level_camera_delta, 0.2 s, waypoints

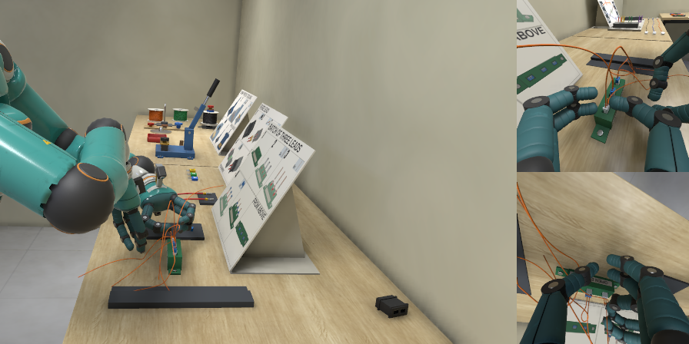R -215 396 991, 24 95 18, -61 1 79, 10, tips 0 -14 146, 12 13 147, -12 13 146. L -144 377 1045, 52 33 -78, -85 10 -52, 13, tips 0 16 129, 12 -14 131, -12 -14 130. Base. Camera 435, 2 22 98, 100 -9 0

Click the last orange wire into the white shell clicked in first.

R500500500500500500501t500500500i500501500m500500500 L498499500522502508501t500502502i500500500m500500500 B500500500
